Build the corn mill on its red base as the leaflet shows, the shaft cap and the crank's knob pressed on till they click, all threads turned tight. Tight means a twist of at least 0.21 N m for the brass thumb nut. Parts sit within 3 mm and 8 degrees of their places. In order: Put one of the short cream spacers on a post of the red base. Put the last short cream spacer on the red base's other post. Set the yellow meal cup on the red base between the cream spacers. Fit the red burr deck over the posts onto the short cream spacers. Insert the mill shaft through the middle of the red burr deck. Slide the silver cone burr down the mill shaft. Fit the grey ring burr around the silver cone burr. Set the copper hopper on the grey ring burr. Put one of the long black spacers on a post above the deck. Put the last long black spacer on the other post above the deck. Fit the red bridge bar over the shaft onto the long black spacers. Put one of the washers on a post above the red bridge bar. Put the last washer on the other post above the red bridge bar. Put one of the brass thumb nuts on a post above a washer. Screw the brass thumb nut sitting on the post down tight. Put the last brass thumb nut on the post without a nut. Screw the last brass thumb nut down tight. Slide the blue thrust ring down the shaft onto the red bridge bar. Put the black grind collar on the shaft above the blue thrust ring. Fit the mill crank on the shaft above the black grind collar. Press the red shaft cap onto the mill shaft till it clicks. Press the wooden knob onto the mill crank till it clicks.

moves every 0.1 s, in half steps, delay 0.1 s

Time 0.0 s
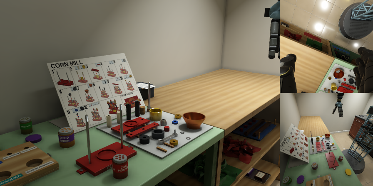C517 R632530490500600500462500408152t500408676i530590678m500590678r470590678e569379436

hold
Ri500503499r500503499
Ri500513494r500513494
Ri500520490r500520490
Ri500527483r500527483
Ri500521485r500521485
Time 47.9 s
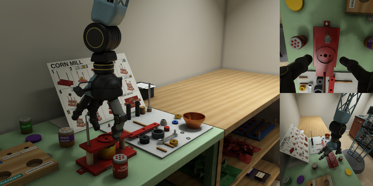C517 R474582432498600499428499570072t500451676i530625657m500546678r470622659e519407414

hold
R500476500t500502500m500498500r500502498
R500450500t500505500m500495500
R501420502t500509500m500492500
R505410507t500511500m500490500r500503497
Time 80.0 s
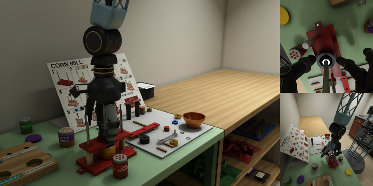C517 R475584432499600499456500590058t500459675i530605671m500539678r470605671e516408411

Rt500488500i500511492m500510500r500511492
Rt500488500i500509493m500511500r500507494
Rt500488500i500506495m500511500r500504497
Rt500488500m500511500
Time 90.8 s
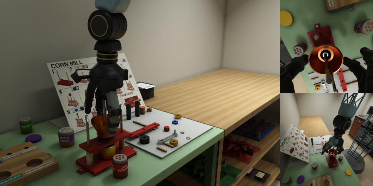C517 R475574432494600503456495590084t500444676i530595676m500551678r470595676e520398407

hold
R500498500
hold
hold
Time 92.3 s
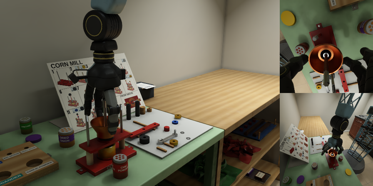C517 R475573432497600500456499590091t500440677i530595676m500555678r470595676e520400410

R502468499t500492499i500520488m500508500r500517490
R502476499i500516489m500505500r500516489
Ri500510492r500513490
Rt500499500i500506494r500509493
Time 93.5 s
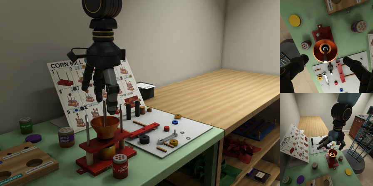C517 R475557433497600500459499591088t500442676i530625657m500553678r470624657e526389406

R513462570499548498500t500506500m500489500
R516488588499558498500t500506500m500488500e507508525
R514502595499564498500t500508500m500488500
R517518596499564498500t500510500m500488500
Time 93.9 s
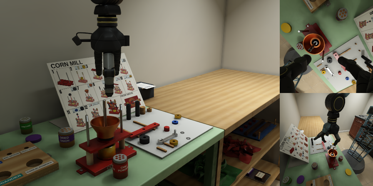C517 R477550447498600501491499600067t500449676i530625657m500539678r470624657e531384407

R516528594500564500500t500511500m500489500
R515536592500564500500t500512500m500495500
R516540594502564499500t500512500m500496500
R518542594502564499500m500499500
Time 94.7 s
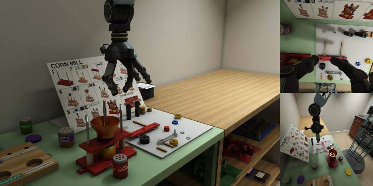C517 R484564485500600500573500568031t500468676i530623658m500522677r470624658e524405421

R515542592500562500500t500503500
R516542590503560501500
R516542584503556501500
R513544563501544502500
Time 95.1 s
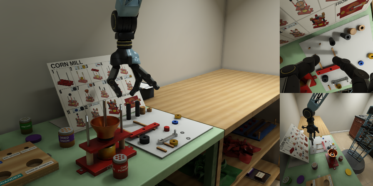C517 R487573503500600500595500531032t500471676i530625657m500526678r470625657e522420428

R506540538500528500500
R503526518
hold
hold
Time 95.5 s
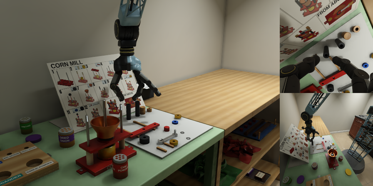C517 R488580511501600499599499514032t500471676i530625657m500526678r470625657e522431433

hold
hold
R499514498
R502530499
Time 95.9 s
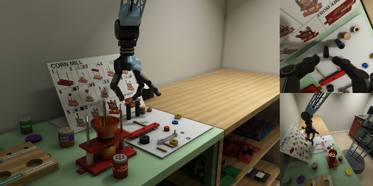C517 R488580511500600500599500514032t500471676i530625657m500526678r470625657e522431433

R502542499
R501542502
R500538500
R500528500
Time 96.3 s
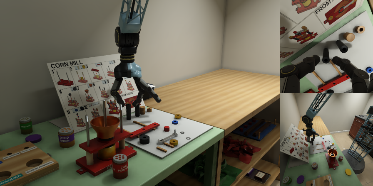C517 R489587511501600500599499514032t500471676i530625657m500526678r470625657e522437435

R499516498
hold
R502500499
R502500499
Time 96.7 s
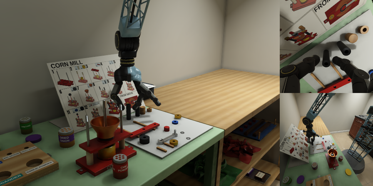C517 R489590510500600500599500514032t500471676i530625657m500526678r470625657e522440435

hold
Rt500503500m500496500
Rt500505500m500495500
Rm500495500
Rt500505500m500495500
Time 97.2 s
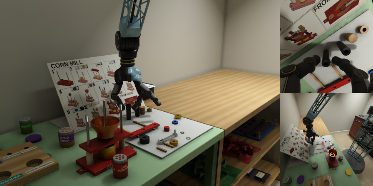C517 R489590510500600500599500514027t500473676i530625657m500523678r470625657e522440435

Rt500505500m500495500
Rt500505500m500495500
Rt500505500m500495500
Rt500504498i500498502m500492497r500498502
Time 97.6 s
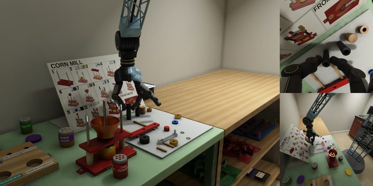C517 R489590510500600500599500514017t500478676i530625657m500519678r470625657e522440435

Rt500509496i500493506m500484493r500494505
R500500500t500513494i500493506m500478489r500493506
R500488500i500492506m500479491r500492506
R500470500t500513495i500492506m500479491r500492506
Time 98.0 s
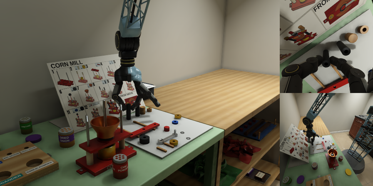C517 R489591510500600500599500514014t500480675i530620661m500516678r470620661e522440435

R495450487500494500500i500492506r500492506
R491436465500480500500i500492505r500492505
R483436438500464500500i500492505r500492505
R477442417500450500500i500492505r500492505
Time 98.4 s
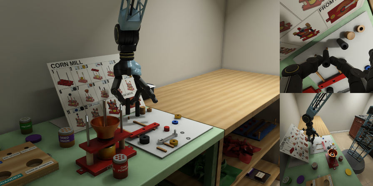C517 R488582508500600500598500520013t500480675i530610668m500516677r470610668e522431433

R472452402500442500500i500492505r500492505
R472454397499438498500i500493504r500492504
R472454395499438498500r500493503e503428456
R472454395499438498500
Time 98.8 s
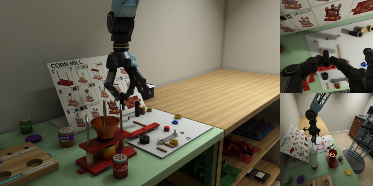C517 R483572490500600501584500555013t500480675i530601674m500516677r470600674e521415424

R472454397499440498500i500498501r500497502
R472454397497440499500
R471454398497440499500
R472454397498438501500
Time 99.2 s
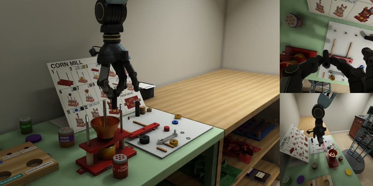C517 R477563469500600501553499585013t500480675i530598675m500516677r470596676e522401414

R472456397498438501500
R472456395499440498500
R472456397499440498500
R471454398499440498500
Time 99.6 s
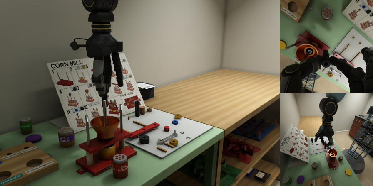C517 R472554448500600501513499599013t500480675i530598675m500516677r470595677e524390405

R474456401497440499500
R475460405497444499500
R479474420498454501500
R483494442500466500500
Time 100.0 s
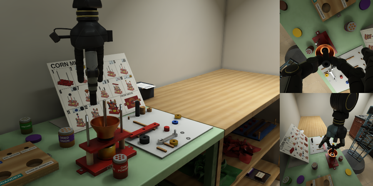C517 R466545428500600501472500596013t500480675i530598675m500516677r470595677e526382396

R493508469499480498500
R495508487
hold
hold
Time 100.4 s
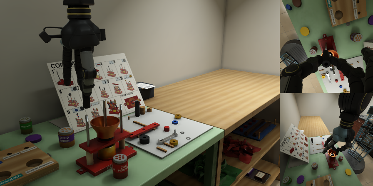C517 R463545420501600501456500590013t500480675i530598675m500516677r470595677e525381392

hold
R499512498501500502500
R499524498503500503500
R499530498
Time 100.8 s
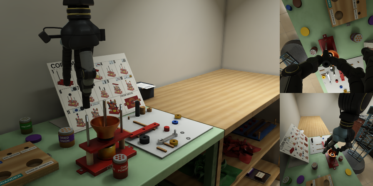C517 R463545420500600501456500590013t500480675i530598675m500516677r470595677e525382393

R497524499503500501500
R500518500503500501500
R500512500
R500506500
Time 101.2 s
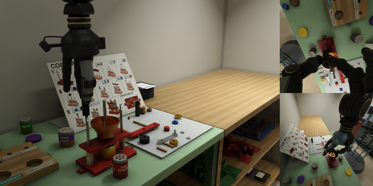C517 R463550420499600502456498590013t500480675i530598675m500516677r470595677e522385392

R500502500
hold
hold
R502518499
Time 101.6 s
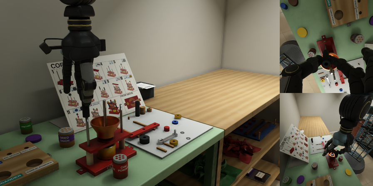C517 R463551420499600503456497590013t500480675i530598675m500516677r470595677e522385392

R500540500e484528514
R500560500
R498568501
R502570499
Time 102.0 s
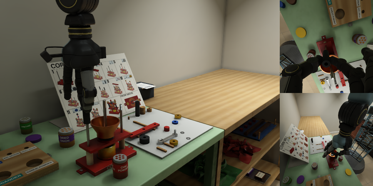C517 R463558420499600503456497590013t500480675i530598675m500516677r470595677e519390394

R502570499
R500558500
R500546500
R500524500
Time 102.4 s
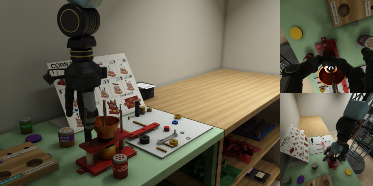C517 R463572420499600503456497590013t500480675i530598675m500516677r470595677e513400396

hold
hold
hold
Rt500510497m500484494
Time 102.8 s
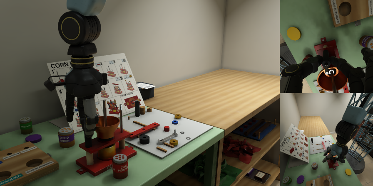C517 R463575420499600503456497590014t500479675i530598675m500517678r470595677e512402396

Rt500503499m500494498
Rt500499500m500501500
hold
Rt500499500
Rm500500499
Rt500497500m500502500
Rt500492500i500509495m500508500r500510495
Ri500516491m500508500r500517491
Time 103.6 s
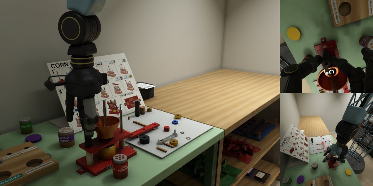C517 R463575420499600503456497590019t500477675i530598675m500519678r470595677e512402396

Rt500496500i500520487r500517490
Ri500516488m500502500r500513491
hold
Ri500508493r500507494
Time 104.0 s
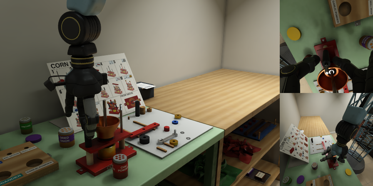C517 R463575420499600503456497590032t500471676i530616664m500526678r470612667e512402396

Ri500505496
R500494500i500505496r500506495
R500476500i500504496r500506495
R500454500
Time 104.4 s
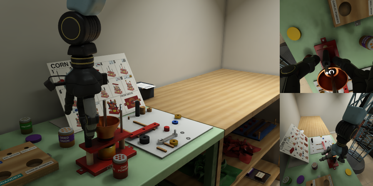C517 R463574420499600503456497590032t500471676i530622659m500526678r470614666e512402396

R503428503i500503497
R505412513499502498500i500505496r500505496
R512414538499508498500
R521430563499514498500i500502498r500505496
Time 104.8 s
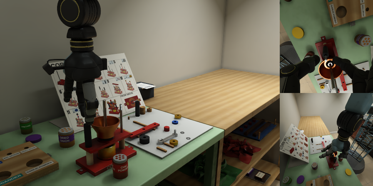C517 R463562420499600503456497590032t500471676i530623659m500526678r470615665e517392395

R530450587497518499500r500505496
R532468597498520501500r500505496
R537488604500522500500r500505495
R535504604500522500500r500504496
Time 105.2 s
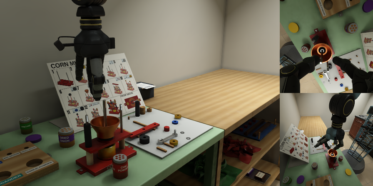C517 R469551436499600502467498594032t500471676i530625657m500526678r470621661e525386401

R534518603499522498500r500504496e517526564
R535528604500522500500e516534567
R536534602500522500500
R535534600500522500500
